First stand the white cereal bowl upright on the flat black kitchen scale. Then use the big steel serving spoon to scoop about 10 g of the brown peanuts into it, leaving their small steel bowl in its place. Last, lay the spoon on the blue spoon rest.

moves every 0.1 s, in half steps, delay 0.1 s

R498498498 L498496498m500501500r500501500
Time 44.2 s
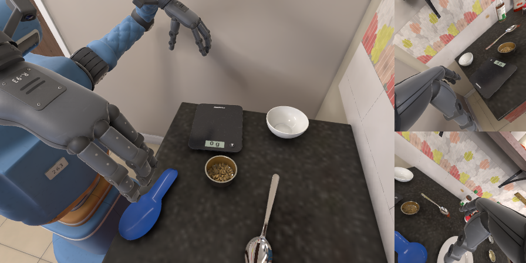C548 R471556290499600500594500465096t517487622i529606624m506607625r482607621e399538245 L493583417500600500407500536096t517513622i529394623m506393625r482393621e444581483

L503500495500500498500t500495502i499506501m500506500r501506500
L514504488499502496500t500489502i499511501m500512500r501512500
L531510477497504490500i499512501m500512500r501512500
L547516465494504487500t500489500i499512500m500512500r501512500
L562522455493506483500t500490500i499512500m500512500r501512500
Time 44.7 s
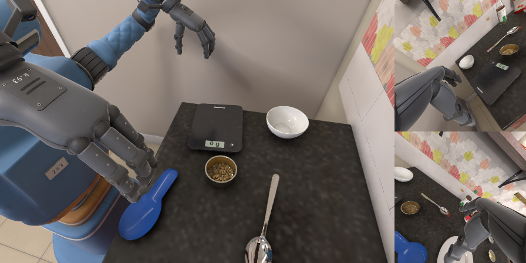C548 R472556290499600500594500465096t517487622i529606624m506607625r482607621e399538245 L499585413505600498407505537080t517502624i528406625m506405625r483406621e445581482

L577528446491508479500t500490500i499511500m500512500r501512500
L586532441489508477500t500489500i499511500m500512500r501512500
L588534439488508475500t500490500i500505500m500505500r500505500
L588538441488508475500t500491500i500505500m500505500r500505500e533498475
L588540441488508475500t500497500i500504500e536496473
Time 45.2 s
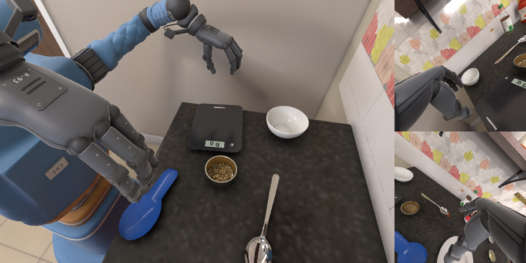C548 R472556290499600500594500465096t517487622i529606624m506607625r482607621e399538245 L523594397523597489413526542048t517486624i526422625m506421625r485421621e452580478

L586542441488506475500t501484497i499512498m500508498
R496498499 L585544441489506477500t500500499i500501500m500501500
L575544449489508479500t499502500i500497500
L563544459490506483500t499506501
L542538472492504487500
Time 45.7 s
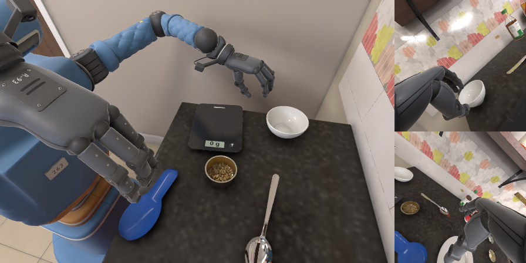C548 R472556290499600500594500465096t517487622i529606624m506607625r482607621e399538245 L547607382540589477423546544040t517482623i526425625m506424624r485424621e463581469

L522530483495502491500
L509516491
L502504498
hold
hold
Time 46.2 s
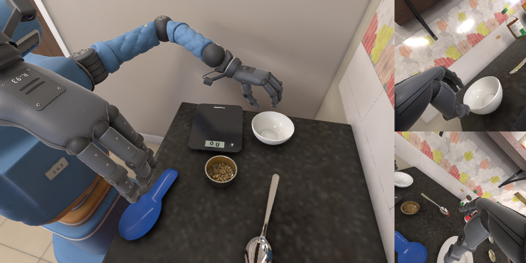C548 R471556290499600500594500465096t517487622i529606624m506607625r482607621e399538245 L552613379544586474426552544042t517483624i526424625m506424625r485424621e467585466

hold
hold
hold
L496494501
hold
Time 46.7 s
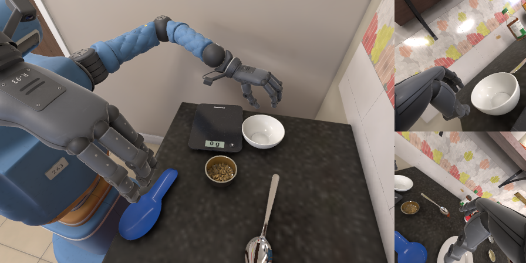C548 R471556290499600500594500465096t517487622i529606624m506607625r482607621e399538245 L552613379544586474426552544042t517483624i526424625m506424625r485424621e467585466

hold
L498496498
hold
Lt500498500m500501500r500501500
L492496497500504500500t500495500i500505500m500505500r500505500
L481496495500508500500
L467496493500514500500t500499500i500501500m500501500
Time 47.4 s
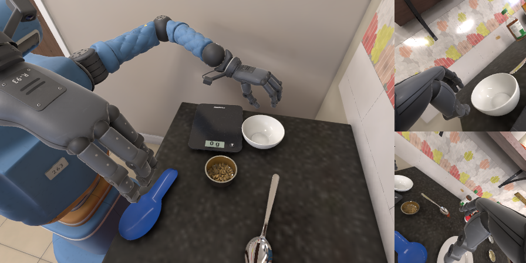C548 R471556290499600500594500465096t517487622i529606624m506607625r482607621e399538245 L552613378544586473427551545039t517481624i526425625m506426625r485425621e467585466

L452496489500522500500t501492499i500503500m500502500e486492514
L441496486500528500500t500501500i500499500m500501500
L437498483500530500500t500495499i500504499m500503499
L451510485500524500500t500502500i500501500m500499500
L474528488500516500500i500500501m500499500
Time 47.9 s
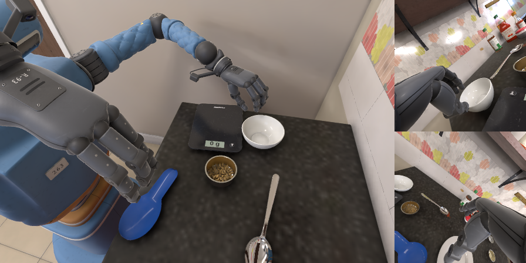C548 R471556290499600500594501465096t517487622i529606624m506607625r482607621e399538245 L538613375537586465438552559030t517476623i526429624m506429624r485429621e462584471

L490540489i500499501
L499542492
L501536494
L501528494
L501518496
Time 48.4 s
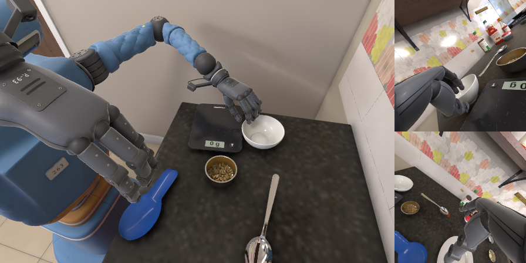C548 R471556290499600500594501465096t517487622i529606624m506607625r482607621e399538245 L536623372535586462442552563031t517477623i526429625m506429624r485429621e462587471

hold
L498498498
L496496499
Li500502499r500501500
Lt500496500i499506499m500505500r500505500
hold
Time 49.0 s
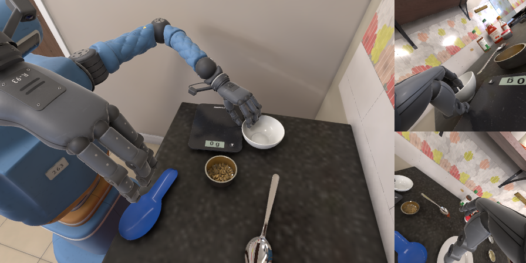C548 R471556290499600500594500465096t517487622i529606624m506607625r482607621e399538245 L536626372535586462442551563031t517477623i526430625m506429624r485429621e463588470

Li500504500m500505500r500505500
Lt500497500i500503500m500505500r500501500
Li500503500m500505500
Lt500497500i500504500m500505500
Lt499497500m500505500
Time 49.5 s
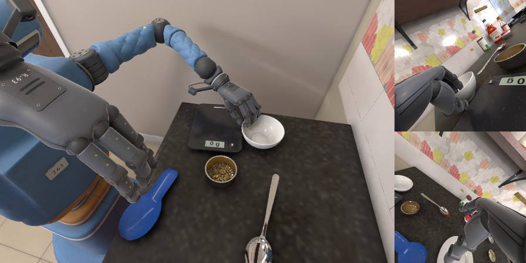C548 R471556290499600500594500465096t517487622i529606624m506607625r482607621e399538245 L536626372535586462442551563018t517472623i525437624m506437624r486433621e463588470

Lt499497500i500504500m500505500
Lt500497500i500499500m500505500
Lt500497500m500500499
Lt500497500m500499499
Lt500497500
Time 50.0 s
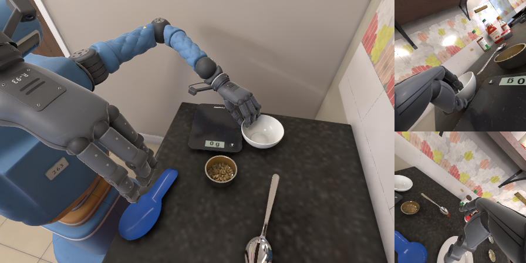C548 R471556290499600500594500465096t517487622i529606624m506607625r482607621e399538245 L536626372535586462442552563011t517467623i525438624m506441624r486433621e463588470

Lt500497500
Lt500497500m500499500
Lt500497500
Lt500497500
Lt501495498i500503499m500501500r500502499
hold
Lt501495498i500504499m500502499
Lt500495498m500503499r500501500
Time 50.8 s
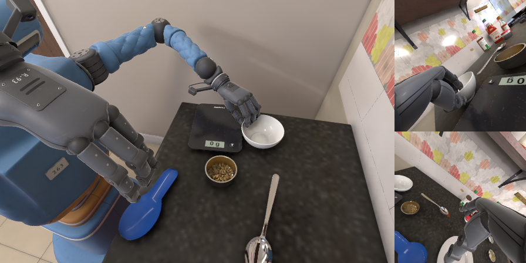C548 R471556290499600500594500465096t517487622i529606624m506607625r482607621e399538245 L536626372535586462442551563005t517461622i525439624m506440624r486434621e463588470

Lt500494498i500504499
Lt500493498
Lt501493498i500505499m500503499r500502500
L498490498t501492498
L498478498i500506498m500504498
L496462501t501492497i500505498m500503499r500502499
L494446503t501490496i500506498
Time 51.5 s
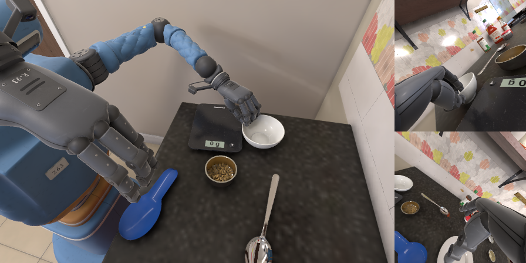C548 R471556290499600500594500465096t517487622i529606624m506607625r482607621e399538245 L536624372535586462442551563000t517458622i525441624m506442624r486435621e463588470

L478446513498502498500t502488495m500504499e482480515
L454458529495502495500i499507498m500505498
L434474544493502493500t502489496m500506498
L418490550491504493500i499510497m500507497
L417496552491506493500t501488495i499511496r500501500
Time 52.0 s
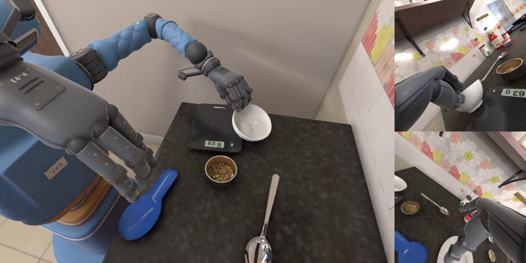C548 R471556290499600500594500465096t517487622i529606624m506607625r482607621e399537245 L527613378537584459444555562000t517456621i525440624m506441625r486437620e454586478

L418496550493506493500t502486495i499511496m500507497
L429500543493504495500t502485494i499511496e420530532
L444506532493502497500t502484493i499512495m500508496r500501500e434530520
L465516521495502497500
L479526511t503483492i499513495m500509495r500501500
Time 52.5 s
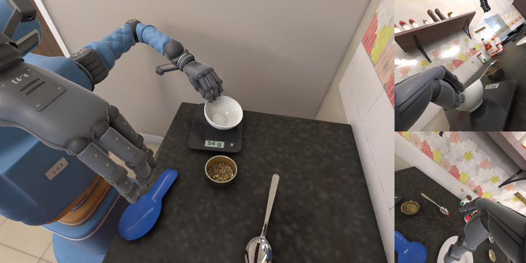C548 R471556290499600500594501465096t517487622i529606624m506607625r482607621e399538245 L508614391540578452450562560000t517456621i525441624m506441625r486438620e430595489

L489530506
L496526501t503481491i499514495m500510496r500502500
R498498498 L500518498t503480490
Lt503478489i499514494
L498504500t504477489i499515494m500509496r500502500
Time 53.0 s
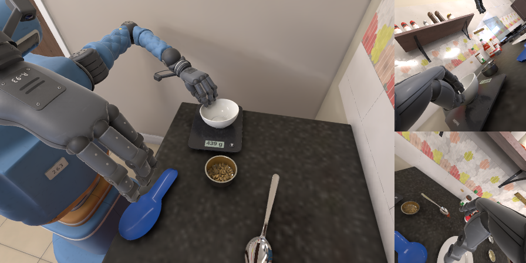C548 R471556290499600500594500465096t517487622i529606624m506607625r482607621e399538245 L505621392541577451451564560000t517456621i524442624m506443624r486439620e426596490

hold
Lt504478489i499514494
L500500498503500504500t501489495i499507497m500504498r500501500
L501496496507500505500t500501500i500501500m500500499r500499500
L501494496509500507500i500499500m500499500
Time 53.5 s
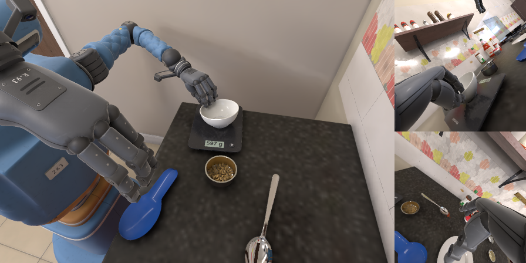C548 R471556290499600500594500465096t517487622i529606624m506607625r482607621e399538245 L505621392540578451451563560000t517456622i524442624m506443624r486439620e426596490

L501494496509500509500t500501500i500498500m500498500r500498500
L501494496509500509500t500501500i500498500m500498500r500497500
L499492496509500507500t500503500i500497500m500497500r500496500
L498486498t500514501i501491500m500492500r499490500
L496478503502500502500t500518501i501487500m500488500r499488500
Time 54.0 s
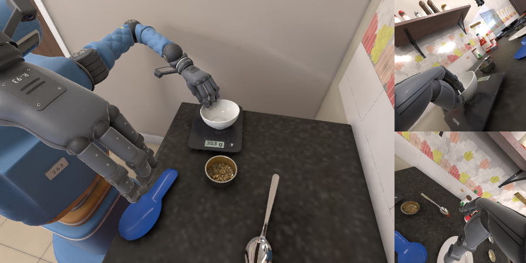C548 R472556290499600500594500465096t517487622i529606624m506607625r482607621e399538245 L506620391534584458447554565003t517459622i525439624m506440624r486435620e430594489

L493466507i501491500m500490500r499486500
L491456509r500495501
L489456508t500504500r500501501
L491464505r500505500
L494478503r500505500
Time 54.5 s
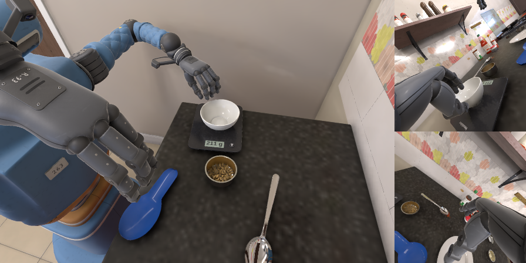C548 R471556290499600500594500465096t517487622i529606624m506607625r482607621e399538245 L504612393534585459446553566033t517477623i526428624m506428625r485422621e429594490

L498490500
Lr500502500
hold
Li500499501m500501500
L499490492t500496501i500504501m500505500r500505500
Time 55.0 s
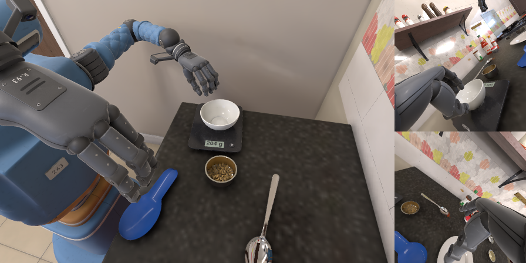C548 R471556290499600500594500465096t517487622i529606624m506607625r482607621e399538245 L504609394534585459446553566034t517478623i526428624m506427625r485427621e429594490

L504482483502498502500
L511478462505496505500t500496500i499506500m500505500r500505500
L519478437505494507500t500497499i500504499m500501500
L528482413508490511500t501489497i499508498m500503499
L535488394510488515500t500499500i500502500m500501500e628442423
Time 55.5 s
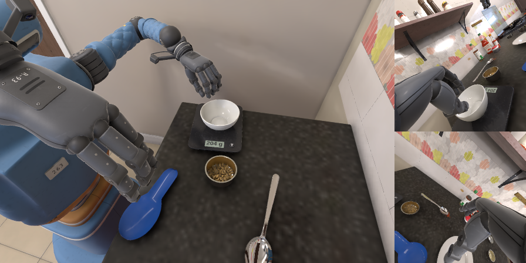C548 R471556290499600500594500465096t517487622i529606624m506607625r482607621e399538245 L507605385531587462443549566024t517474623i525433625m506433625r486433621e440590486

L538492383512486514500t500494499i500504499m500503499
L537494381512486514500t499504501i500497500m500500501
L537500381510486515500i500497500m500499500
L539504381508486515500e582458367
L539508381509488517500e565466365
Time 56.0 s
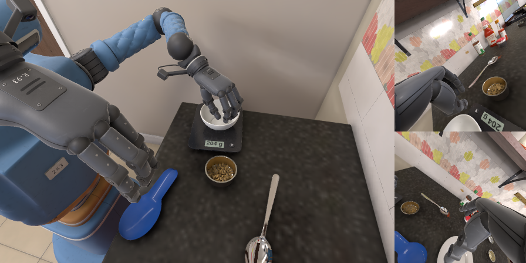C548 R472556290499600500594500465096t517487622i529606624m506607625r482607621e399538245 L518604355522595476428532562019t517471623i525435624m506435625r486433621e472575458

L540510383509488517500e552478359
L540514385508486515500e539486353
L540520385508486515500e525494353
L539524391506488515500
L536526400506488515500
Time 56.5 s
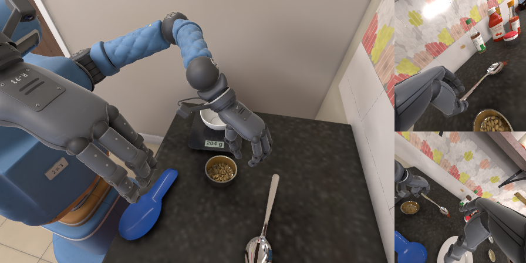C548 R471556290499600500594500465096t517487622i529606624m506607625r482607621e399538245 L529609322508599486417514554022t517472623i525434624m506434624r486433621e485568419

L532532411504490514500
L527538423504492512500
L522540442501492508500
L513536466501496504500
L506526487
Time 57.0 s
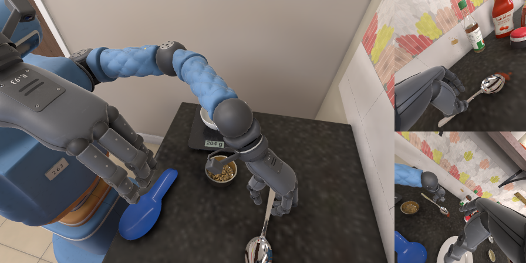C548 R471556290499600500594500465096t517487622i529606624m506607625r482607621e399538245 L537618298496600491412501547022t517472623i525434624m506434624r486433621e482575385

L502512498
hold
hold
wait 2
L499498504
L499498506
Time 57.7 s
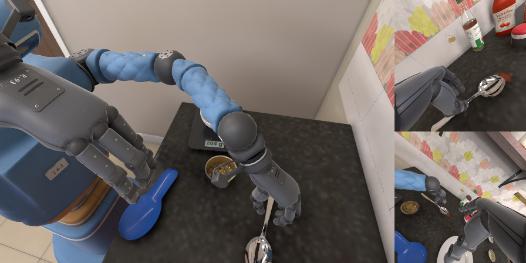C548 R471556290499600500594500465096t517487622i529606624m506607625r482607621e399538245 L538622296496599491412500547022t517472623i525434624m506434624r486433621e481578382

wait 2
L496496503
hold
L496500503
L497512505
L497522507
